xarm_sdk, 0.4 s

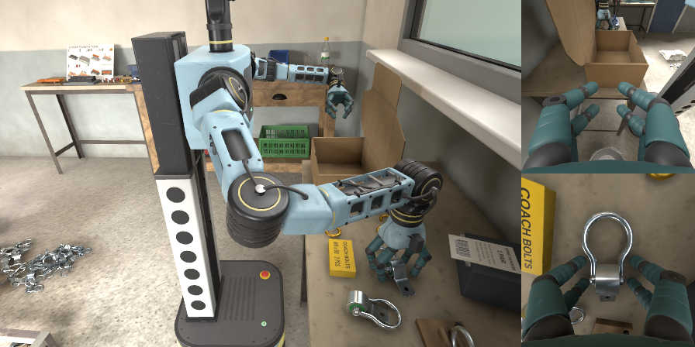R 444 -373 816, 0 0 -100, 98 21 0, 57, tips 18 -37 131, 19 37 131, -19 37 131, -19 -37 131. L 448 298 949, -5 -90 -43, -100 5 0, 25, tips 18 21 132, 19 -21 131, -19 -20 131, -19 21 131. Base. Camera 186 -855 1327, -4 87 -49, 100 3 -4
right.set_servo_cartesian([444.4, -372.6, 815.6, 179.8, 0.0, 101.9])
right.set_gripper_position(436)
right.move_thumb(18.5, -37.0, 130.8)
right.move_index(18.6, 36.6, 131.0)
right.move_middle(-18.6, 36.6, 131.1)
right.move_ring(-18.6, -36.7, 130.9)
left.set_servo_cartesian([447.9, 297.8, 949.4, -179.8, -64.8, -93.1])
left.set_gripper_position(192)
left.move_thumb(18.5, 20.7, 131.5)
left.move_index(18.6, -20.7, 131.0)
left.move_middle(-18.6, -20.4, 131.3)
left.move_ring(-18.6, 20.8, 131.2)
base.move(0.0, 0.0, 0.0)

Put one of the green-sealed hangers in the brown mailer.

right.set_servo_cartesian([444.1, -372.2, 811.9, 179.7, 0.0, 101.9])
right.set_gripper_position(441)
right.move_thumb(18.5, -37.6, 130.8)
right.move_index(18.6, 37.0, 131.0)
right.move_middle(-18.6, 37.0, 131.1)
right.move_ring(-18.6, -37.1, 130.9)
left.set_servo_cartesian([447.8, 297.7, 949.5, -179.8, -64.8, -93.2])
left.set_gripper_position(191)
left.move_thumb(18.4, 20.6, 131.5)
left.move_index(18.6, -20.7, 131.7)
left.move_middle(-18.6, -20.8, 131.3)
left.move_ring(-18.6, 21.1, 131.3)
base.move(-0.2, 0.2, 0.0)
